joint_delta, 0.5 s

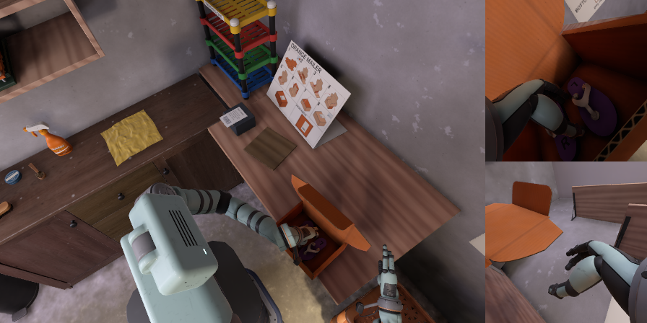R joints 22 46 -23 85 -17 41 47, 554 -221 964, 63 68 -37, 25 28 93, 53, tips 12 9 105, 18 89 104, 4 60 105. L joints 39 12 -54 103 39 -116 103, 427 -20 835, 0 0 -100, -100 1 0, 57, tips 13 -4 105, 18 -75 106, 3 -74 105. Torso joints 267. Base. Camera 157 -247 1941, 20 51 -84, 84 -53 -12

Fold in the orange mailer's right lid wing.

R504499497498500496502491t500505500i500499501m500491500 L500506488488493526493469t501481498i499513499m500506500 B500500500
